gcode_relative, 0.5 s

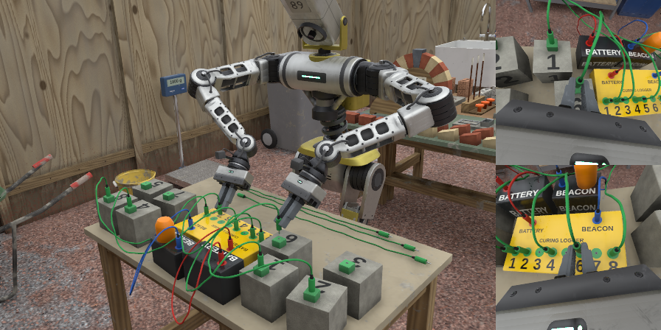R 514 -30 109, 70 12 -71, 17 -98 0, 12. L 557 249 168, 68 -18 -71, -26 -97 0, 12. Base. Camera 1355 965 724, -65 -67 -35, -70 71 -5

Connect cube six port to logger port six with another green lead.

T1 G91 G1 X0.3 Y0.2 Z-15.0 A0.0 B0.0 C0.0 S0.0
T2 G91 G1 X0.8 Y-0.3 Z-14.7 A0.0 B0.0 C0.0 S0.0
